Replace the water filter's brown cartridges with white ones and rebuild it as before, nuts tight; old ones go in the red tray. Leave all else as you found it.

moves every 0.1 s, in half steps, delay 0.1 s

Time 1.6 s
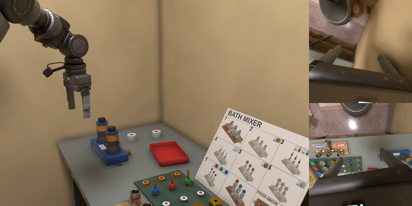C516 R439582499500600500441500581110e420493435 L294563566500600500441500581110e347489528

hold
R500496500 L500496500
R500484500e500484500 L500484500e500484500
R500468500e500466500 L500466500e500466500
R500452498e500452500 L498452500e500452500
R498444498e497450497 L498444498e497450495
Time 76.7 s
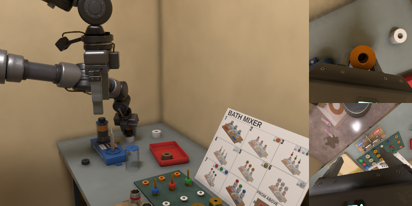C516 R471555428500600500497500600110e419467385 L468651626510589544597500476045e437561545

hold
hold
hold
hold
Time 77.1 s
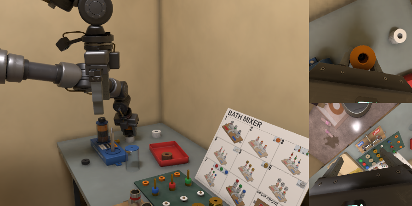C516 R471556428500600500497500600110e419467385 L468651626510589544597500476045e437561545

hold
L502500502
L503500507
L502498511
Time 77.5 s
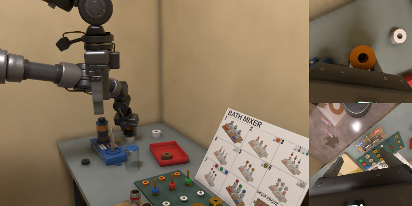C516 R471556428500600500497500600110e419467386 L468651627510589544597500477045e437561545

L501498513498500498500
L503498513
L502500511
L503504507
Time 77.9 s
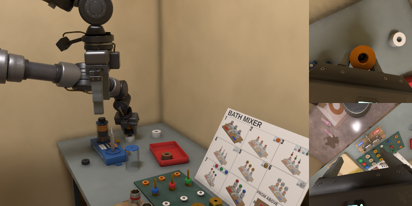C516 R471556428500600500497500600110e419467386 L469651629511589544597499477045e435561549

L501506504
L501510504
L500512500
L500512500
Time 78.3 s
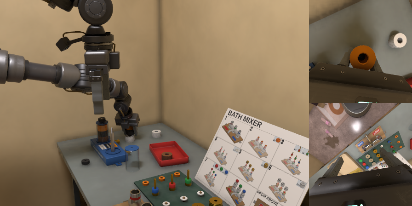C516 R471556428500600500497500600110e419467385 L469653630511589544597499477045e433563551

L500506498
hold
hold
hold
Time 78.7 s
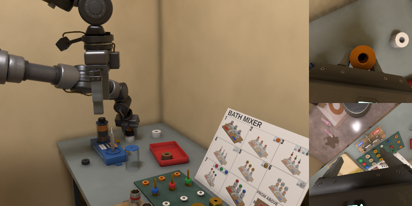C516 R471555428500600500497500600110e419467385 L469654630511589544597499477045e432564551

L500500500500500500515
hold
hold
hold
hold
